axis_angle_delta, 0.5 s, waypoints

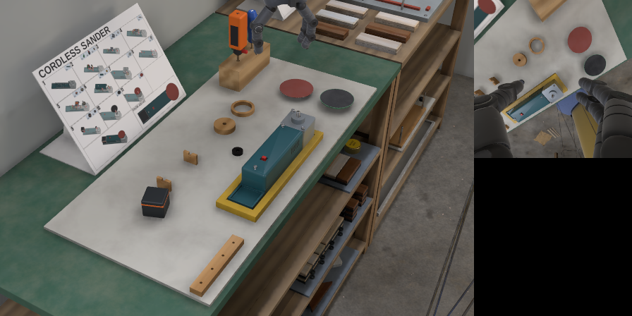R 627 -395 260, 1 1 -100, -86 -51 -1, 102, tips 0 -67 177, 15 57 178, -15 57 178. Base. Camera 438 1167 1158, 15 -76 -63, -98 -19 0

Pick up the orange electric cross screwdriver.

position: 8.1 -10.9 0.6; rotation: -0.01 0.01 -1.00 34.3; gripper: 7.1; thumb: 0.0 1.8 0.0; index: 0.0 -1.5 0.0; middle: 0.0 -1.5 0.0
